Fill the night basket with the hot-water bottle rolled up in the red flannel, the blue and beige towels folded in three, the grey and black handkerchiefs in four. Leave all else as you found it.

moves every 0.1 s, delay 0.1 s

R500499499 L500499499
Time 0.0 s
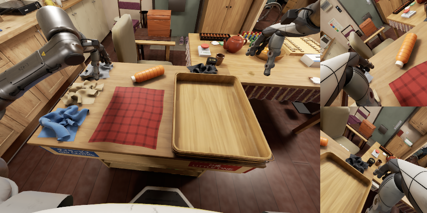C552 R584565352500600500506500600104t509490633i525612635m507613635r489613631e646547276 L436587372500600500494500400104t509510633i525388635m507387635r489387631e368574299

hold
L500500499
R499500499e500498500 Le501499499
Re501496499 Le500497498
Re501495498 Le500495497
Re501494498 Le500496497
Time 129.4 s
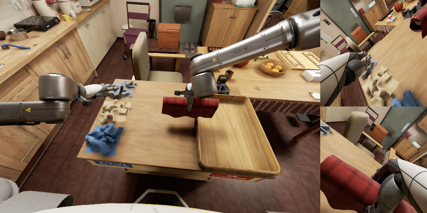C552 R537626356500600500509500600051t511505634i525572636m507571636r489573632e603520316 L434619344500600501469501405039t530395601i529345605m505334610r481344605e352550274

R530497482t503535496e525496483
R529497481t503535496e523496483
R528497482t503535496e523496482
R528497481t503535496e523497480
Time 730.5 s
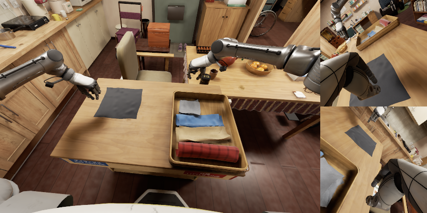C552 R548623403504598520402500519014t515529634i517572635m507547581r489543571e611550315 L410634371506600499400506498000t517461634i517438636m507453581r489457572e362570290

L518499498e504500506 B500517500
L518498498 B500518500
L518498497 B500518500
L518498498 B500518500
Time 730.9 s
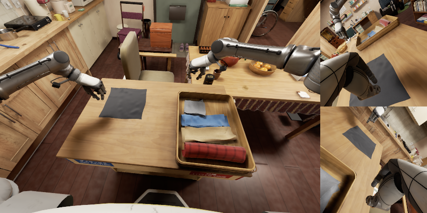C552 R548623403504598520402500519014t515529634i517572635m507547581r489543571e611550315 L417634370506600499400506498000t517461634i517438636m507453581r489457572e363570291

L518498498 B500517500
L518499498 B500517500
L519499497 B500518500
L519499497 B500518500
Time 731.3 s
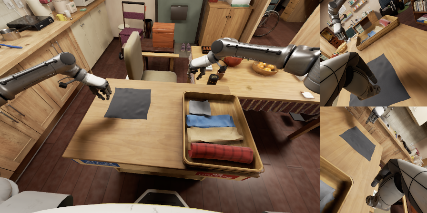C552 R548623403504598520402500519014t515529634i517572635m507547581r489543571e611550315 L425634370506600499400506498000t517461634i517438636m507453581r489457572e364571293

L517499498 B500517500
L517499498 B500517501
L518498498 B500518500
L519498497 B500518500
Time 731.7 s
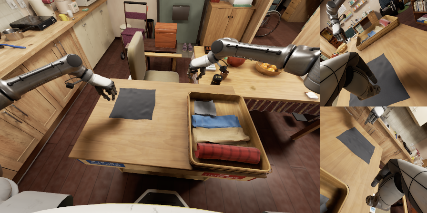C552 R548623403504598520402500519014t515529634i517572635m507547581r489543571e611550315 L433634369506600499400506498000t517461634i517438636m507453581r489457572e365572295

L518499497e507502509 B500517500
L517499498e507501509 B500517500
L517499498 B500517500
L517499498 B500516500
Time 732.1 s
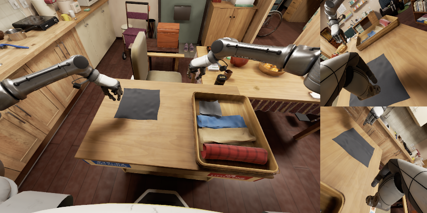C552 R548623403504598520402500519014t515529634i517572635m507547581r489543571e611550315 L440634369506600499400506498000t517461634i517438636m507453581r489457572e367573297

L517499497 B500516500
L517499498 B500516500
L516499498 B500516500
L516499497 B500516500
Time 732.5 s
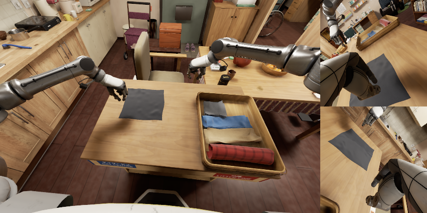C552 R548623403504598520402500519014t515529634i517572635m507547581r489543571e611550315 L447634368506600499400506498000t517461634i517438636m507453581r489457572e370574300

L516499497 B500516500
L515499498 B500515500
L514498498 B500515500
L515498498 B500514500
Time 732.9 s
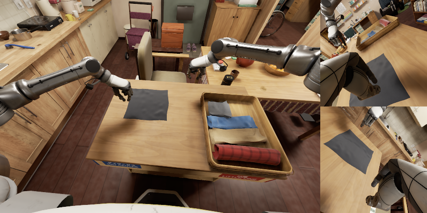C552 R548623403504598520402500519014t515529634i517572635m507547581r489543571e611550315 L454633368506600499400506498000t517461634i517438636m507453581r489457572e372575302

L515499498 B500514500
L515499498 B500514500
L513499498 B500513500
L512499498 B500512500
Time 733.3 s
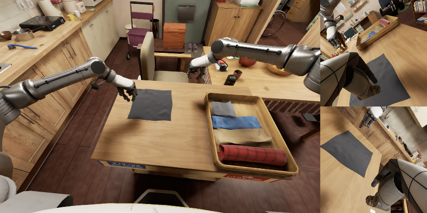C552 R548623403504598520402500519014t515529634i517572635m507547581r489543571e611550315 L460633368506600499400506498000t517461634i517438636m507453581r489457572e375577304

L513499498 B500512500
L513499498e508500508 B500512500
L511499498 B500512500
L511499498 B500511500
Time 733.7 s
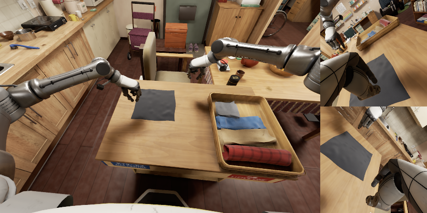C552 R548623403504598520402500519014t515529634i517572635m507547581r489543571e611550315 L465633367506600499400506498000t517461634i517438636m507453581r489457572e377577306

L510499498 B500510500
L511499498 B500510500
L510499498 B500510500
L509499498 B500509500
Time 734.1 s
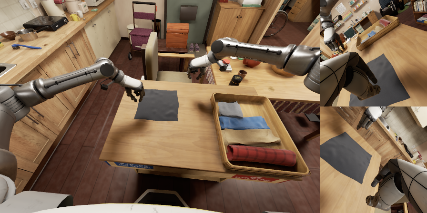C552 R548623403504598520402500519014t515529634i517572635m507547581r489543571e611550315 L469633367506600499400506498000t517461634i517438636m507453581r489457572e379578308

L508499498 B500508500
L508499498 B500508500
L508499498 B500507500
L507499499 B500507500
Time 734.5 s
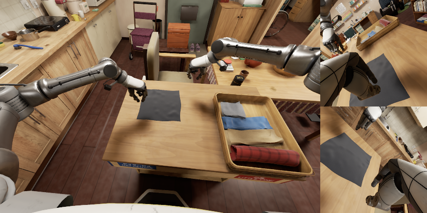C552 R548623403504598520402500519014t515529634i517572635m507547581r489543571e611550315 L473633367507600499400507498000t517461634i517438636m507453581r489457572e381578309

L506499499 B500506500
L505499499 B500506500
L505499498 B500505500
L505499498 B500504500
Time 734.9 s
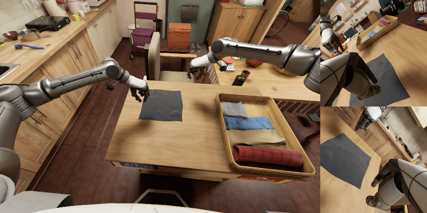C552 R548623403504598520402500519014t515529634i517572635m507547581r489543571e611550315 L475633367506600499400506498000t517461634i517438636m507453581r489457572e382579310

L504499498 B500503500
L504499499 B500503500
L503499499 B500503500
hold
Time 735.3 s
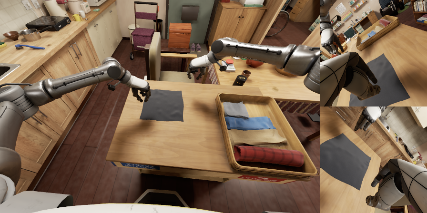C552 R548623403504598520402500519014t515529634i517572635m507547581r489543571e611550315 L476633367506600499400506498000t517461634i517438636m507453581r489457572e383579311

L500499499 B500501500
L501499499
hold
hold
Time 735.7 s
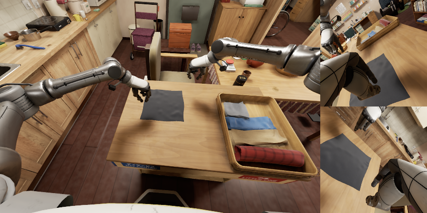C552 R548623403504598520402500519014t515529634i517572635m507547581r489543571e611550315 L477633367507600499400507498000t517461634i517438636m507453581r489457572e383579311

hold
R500502498 L500502499
R500508498e497512502 L500509499e503510502
R500517499e496521502 L500517499e502519502
R500523499e496526502 L500523499e502525501
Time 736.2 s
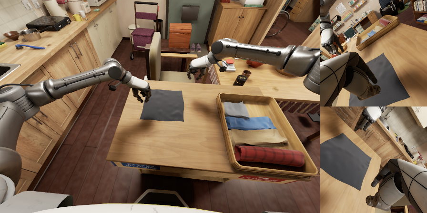C552 R548624403504598520402500519014t515529634i517572635m507547581r489543571e611552316 L477634367506600499400506498000t517461634i517438636m507453581r489457572e383581311

R500525499e496527502 L500525499e503525501
R500522499e496525502 L500522499e503523501
R500518499e497523502 L500518498e503521502
R499512498e497519502 L501513498e502518502
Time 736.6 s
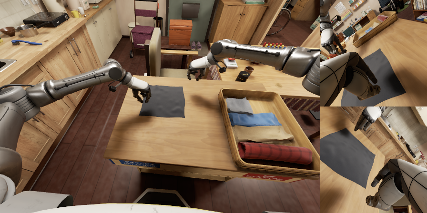C552 R548625403504598520402500519014t515529634i517572635m507547581r489543571e611552315 L477635367507600499400507498000t517461634i517438636m507453581r489457572e383581311

R500505498e498512502 Le502510503
hold
L499499499
hold
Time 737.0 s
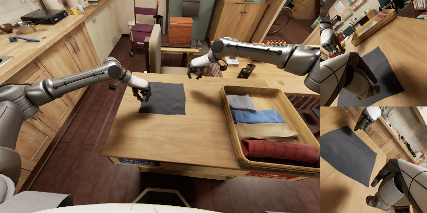C552 R548623403504598520402500519014t515529634i517572635m507547581r489543571e611550315 L477633367507600500400507498000t517461634i517438636m507453581r489457572e383579311

L500500499
R499500499t500499500i500501500 L501500500t500502500i500497500
R497500500t499495500i499505500 L501499505t499505500i499494500
R494500501499499501500t499493500i500507500 L502498510t499508500i499491500
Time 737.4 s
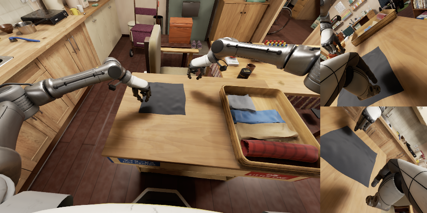C552 R548623403504598520402500519015t515529634i517573635m507547581r489543571e610550316 L477634367507600499400507498001t516462634i517437635m507453581r489457572e384579312

R491501502498499501500i500506500 L504498516t498510500i499490500
R488503502497499501500 L505499521500500501500t498511500i499489500
R486504503496499501500 L505499526t499509500i500491500
R484505504496499501500 L506498530501500501500
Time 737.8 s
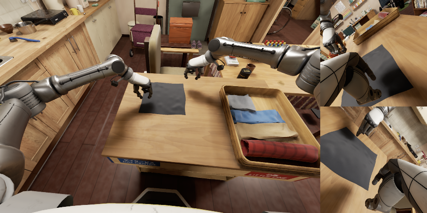C552 R544624404502599517402499518025t514522634i516579635m507548581r489543571e605553319 L478633375506600499400506498020t514475634i516424635m507453581r489457572e390579317

R484506504496498501500 L507498532501500501500
R484507504496498501500 L506498532
R483508504496499501500 L506498531501500501500
R483508505496499501500 L506499531501500502500
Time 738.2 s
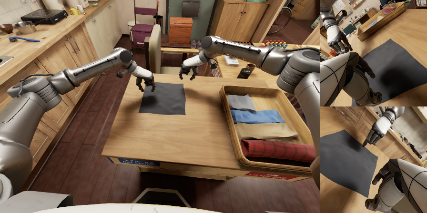C552 R536628406500600510401498515025t514522634i516580635m507548581r489543571e595557323 L481633390505600499400505498025t514478634i517421635m507453581r489457572e402578324

R483508505496499501500 L506500532
R484509504496499501500 L506501532501500502500
R485511504496499500500 L505504530
R486513503496499500500 L504506526
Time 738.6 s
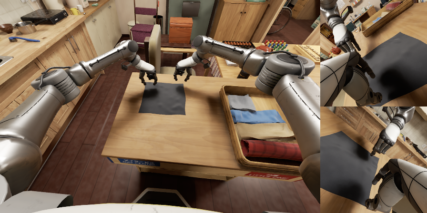C552 R529632408498600503401498514025t514522634i516580635m507548581r489543571e582562327 L483634404503600499400503499025t514478634i517421635m507453581r489457572e419575330

R491515501498499500500 L503510517
R496517499 L501513508
R499513498 L500513502
R500508497 L500509499501500501500
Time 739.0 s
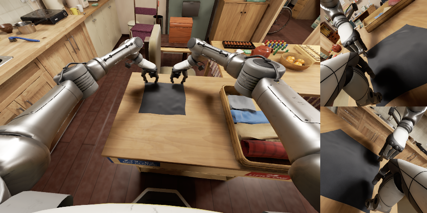C552 R526639409498600500401498513025t514522634i516580635m507548581r489543571e572567327 L484639411503600499400503499025t514478634i517421635m507453581r489457572e430575332

R500503497 L500504498
R500501497
L500500498
Rt500499500
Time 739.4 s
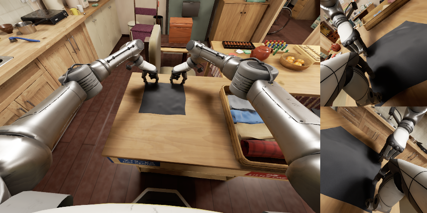C552 R526641410499600500401499513025t514522634i516580635m507548581r489543571e570567328 L484641412502600500400502499025t514478634i517421635m507453581r489457572e432576333

hold
R500501495e499500500 L500501498
R500501493500500501500e505500498 L500502498
R501502493e502502499
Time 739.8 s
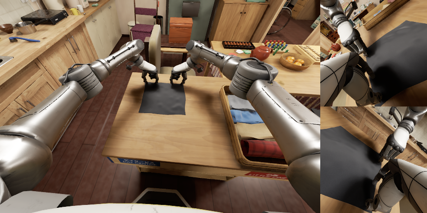C552 R526641410499600500401499512025t514522634i516580635m507548581r489543571e572566328 L484641412502600500400502499025t514478634i517421635m507453581r489457572e432576333

hold
hold
hold
R499501497t501502500i500496500 Lt501497500i500503500
Rt501504500i500495500 L501502497t501495500i500505500
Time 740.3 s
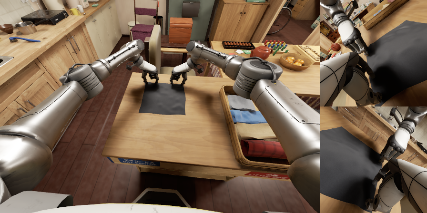C552 R526641409499600500401499512025t514522634i516579635m507547581r489543571e573567328 L484641412501600500400501499025t514478634i517421635m507453581r489457572e432576333

R498501498i500495500 L502502497
R497501498i500495500 L503502498i500505500
R497502498t501504500i500495500 L503502498t501495500i500505500
R497502498i500495500 L503502497i500505500
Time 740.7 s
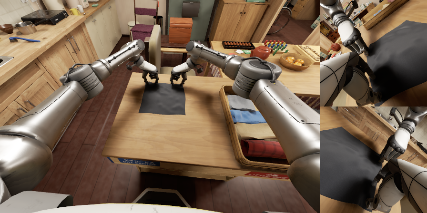C552 R525641409499600500401499513020t514524634i517573636m507547581r489543571e572567328 L485641412501600500400501499021t514476634i517426636m507453580r489457572e433576333

R497502498t501504500i500494500 L502502497t501495500i500506500
R497502497t501504500i500494500 L502502498t501495500i500506500
R497502497t501505500i501494500 L502502498t501494500i500507500
R498502498i501493500 L502502498t501494500i501507500
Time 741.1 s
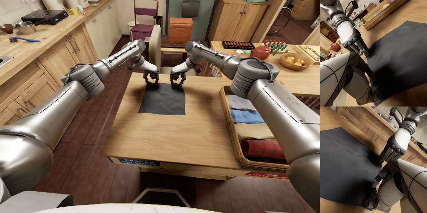C552 R524641409499600500401499513014t515527634i517567636m507547581r489543571e571567328 L486641412502600500400502499015t515473634i517431636m507453580r489457572e434576334

R498502498t501505500i501493499 L502502498t501494500i501508499
R498502497t501505500i501492499 L501502498t501495500i501508499
R498502497t501505500i501492499 L501502497t501495500i501508499
R498502497t501506500 L502502497t501494500i500503499
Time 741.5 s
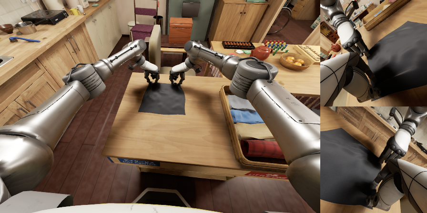C552 R523641409498600500401498513009t515529635i517562636m507547581r489543571e570567328 L487641412502600500400502499005t516466635i517437636m507453580r489457572e434576334

R498502497t501515496i502485494m500500498r500500499 Lt501495500
Rt503528490i505473487m500500496r500500497 Lt501494500
Rt504535483i507468480 Lt501493499i500499500
Rt504533484i507469481m500500497r500500497 L501501497t501493499
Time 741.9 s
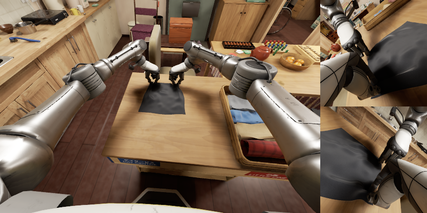C552 R522641409498600500401498513000t516537633i519552634m507548578r489543569e570567328 L487641412501600500400501499000t516462635i517439635m507453580r489457572e435575334

Rt504533484m500500497r500500497 Lt501493499
Rt504534484i507469481m500500497r500500497
R500502497t504534484i507468481m500500497r500500497 Lt501494500
Rt504535484m500500497r500501497 Lt501494499
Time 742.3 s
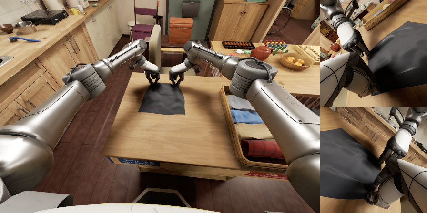C552 R522641409498600500401498513000t517538633i519551634m507548574r489543566e570567328 L487641412501600500400501499000t517458635i517438635m507453581r489457572e434575333

R501502497t504535484i507467480m500500497r500501497 Lt501492499
Rt504536483m500500497r500501497 Lt501490496i501509497m500500499r500500499
Rt504536483i507467479m500500497r500501498 Lt503476490i504523491m500500497r500500497
Rt505538483i508466478m500501497 Lt505464481i507535482m500500496r500500497
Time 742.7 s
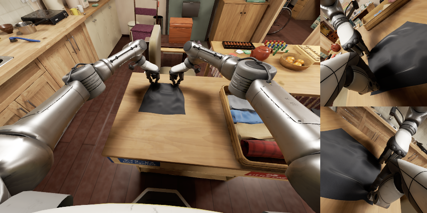C552 R522641409498600500401498513000t517538633i519551634m507548570r489545562e570567328 L487641412502600500400502499000t517456635i517438635m507453580r489457571e435576333

Rt505538483r500502499 Lt505461479i507535480r500500497
Rt505538482 Lt505462479m500500497r500500497
Rt505538482i508465477 Lt505462479m500500497r500500497
Rt505538482 Lt505462479m500500497r500500497
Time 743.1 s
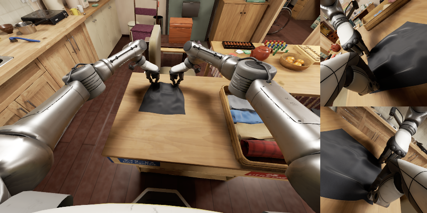C552 R522641410498600500401498513000t517538634i519551634m507549568r489547560e570567328 L487641412502600500400502499000t518455635i518439635m507453576r489457567e434576334

R501501497t505538482 Lt505462480m500500497r500499497
R501498497t505538482 L500497497t505462480m500500497r500499497
R501494496t505538481 L500493496t505462479m500500497r500499497
R501488496t505538481 L500489495t505462479m500500497r500499498
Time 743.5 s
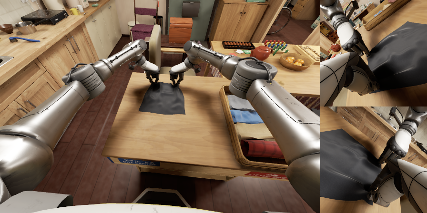C552 R522641409498600500401498513000t517539634i519551634m507549568r489547560e571566328 L487640411502600500400502499000t518455635i518439635m507453572r489456563e433576333

R501483495t505538481 L499485494t505462479m500500497r500499498
R500481494t505538481 L499482493t505462479m500499498r500498499
R500480494t505538481 L499481493t505462479m500499498
R500480494t505538481 L500481494500500500500t505462479
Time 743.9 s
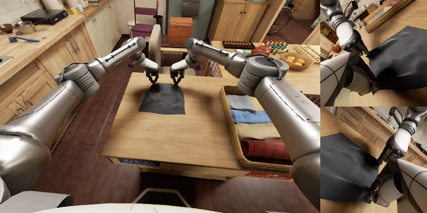C552 R522634408498600500401498513000t517539634i519551634m507549568r489547560e578562328 L487634410502600500400502499000t518455635i518439635m507452568r489454561e427574332

R500480494500500499500t505538481 L500481494t505462479
R500481494t505538481 L500481494500500501500t505462479
R500483494t505538481e502488500 L499483495t505462479
R500486494t505538481e501489500 L500486495t505462479
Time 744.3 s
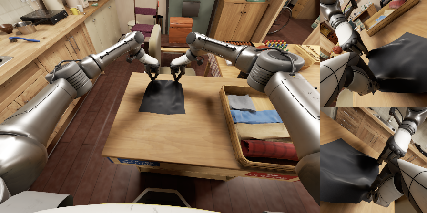C552 R522626406499600500401499513000t517539634i519551634m507549568r489547560e582556327 L487626408501600500400501499000t518455635i518439635m507451568r489453561e422572332

R499489495t505538481e499494500 L501489495t505462479
R500492496500500499500t505538481e497498501 L500491497t505462479
R500494497t505538481e496501501 L500494498500500501500t505462479
Rt505538481 L500496498t505462479
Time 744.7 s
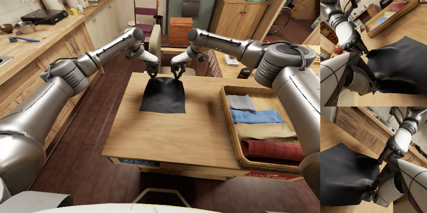C552 R522622405500600500401500513000t517539634i519551634m507549568r489547560e584554327 L487622407500600500400500499000t518455635i518439635m507451568r489453561e421570332

Rt505538481 Lt505462479
Rt505538481 Lt505462479
Rt505538481 Lt505462479
Rt505538481 Lt505462479
Rt505538481 Lt505462479
Rt505538481 L499499498t505462479
R501499498t505538481 Lt505462479
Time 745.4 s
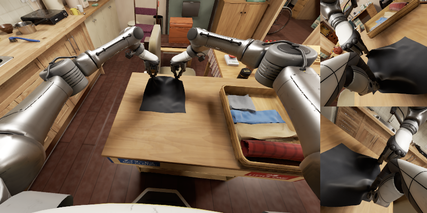C552 R522622405500600500401500513000t517539634i519551634m507549568r489547560e584554327 L487622407500600500400500499000t518455635i518439635m507451568r489453561e421570332

Rt505538481 Lt505462479
Rt505538481 Lt505462479
R500498498t505538481 Lt505462479
Rt505538481 Lt505462479
R500494497t505538481 L500495497t505462479
R500489496t505538481 L499490496t505462479
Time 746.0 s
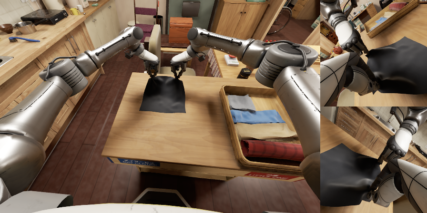C552 R522622405500600500401500513000t517539634i519551634m507549568r489547560e585553327 L487622407500600500400500499000t518455635i518439635m507451568r489453561e420570332

R500484495501500500500t505538481 L499484495501500500500t505462479
R501480494t505538481 L499479495t505462479
R501475494501500500500t505538481 L498475495502500499500t505462479e493487501
R500472495502500500500t505538481 L499472495t505462479e494486501
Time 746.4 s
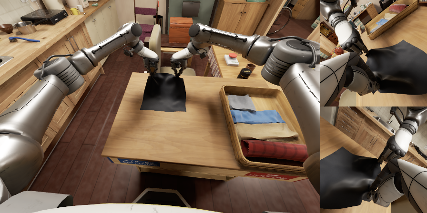C552 R523615403500600501401500513000t517539634i519551634m507549568r489547560e589549326 L486615405500600501400500499000t518455635i518439635m507451568r489453561e416566332

R500470496t505538481 L499470496501500500500t505462479
R500470497501500500500t505538481e498482500 L500469497501500500500t505462479
R500469498502500499500t505538481e497482501 L499470498502500500500t505462479
R500469498t505538481e497486500 L500469498502500500500t505462479
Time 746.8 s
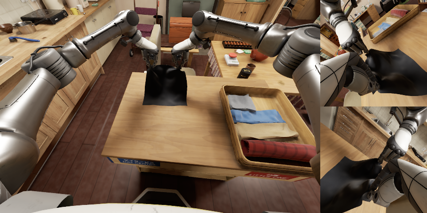C552 R523602402500600504401500513000t517539634i519551634m507549568r489547560e591540324 L486602405500600504400500499000t518455635i518439635m507451568r489453561e413560332

R501470499501500500500t505538481e496488500 L500470499502500500500t505462479
R500470500502500500500t505538481 L500470500t505462479
R500471500t505538481 L500471500501500500500t505462479
R500472500501500500500t505538481 L500472500501500500500t505462479
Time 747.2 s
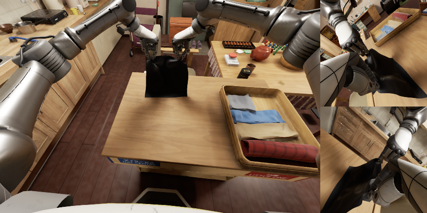C552 R523589403501600507401500513000t517539634i519551634m507549568r489547560e591533324 L486589405500600506400500499000t518455635i518439635m507451568r489453561e413553333

R501477501501500500500t505538481 L500476501501500500500t505462479
R501481503t505538481 L501481502501500500500t505462479
R500485502501500500500t505538481 L501486502501500500500t505462479
R500490501t505538481 L500490502501500500500t505462479
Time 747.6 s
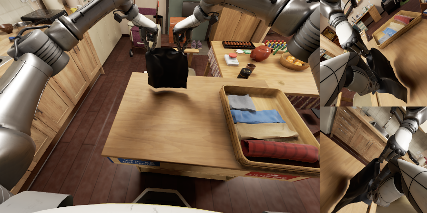C552 R523580404501600508401500513000t517539634i519551634m507549568r489547560e590530324 L486580406500600508400500499000t518455635i518439635m507451568r489453561e415549333

R500494500t505538481 L500493500t505462479
Rt505538481 Lt505462479
Rt505538481 Lt505462479
Rt505538481 Lt505462479
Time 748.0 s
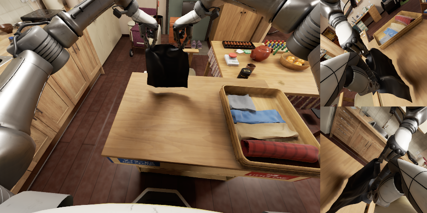C552 R523578405501600508401500513000t517539634i519551634m507549568r489547560e589530324 L486578407500600509400500499000t518455635i518439635m507451568r489453561e415548333

Rt505538481 Lt505462479
Rt505538481 Lt505462479
Rt505538481 Lt505462479
Rt505538481 Lt505462479
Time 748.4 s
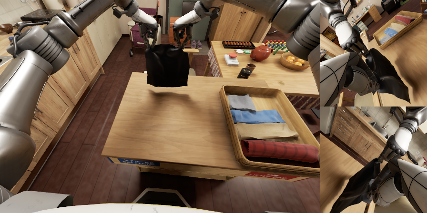C552 R523578405501600508401500513000t517539634i519551634m507549568r489547560e589530324 L486578407500600509400500499000t518455635i518439635m507451568r489453561e415548333

Rt505538481 Lt505462479
Rt505538481 Lt505462479
Rt505538481 Lt505462479
Rt505538481 Lt505462479
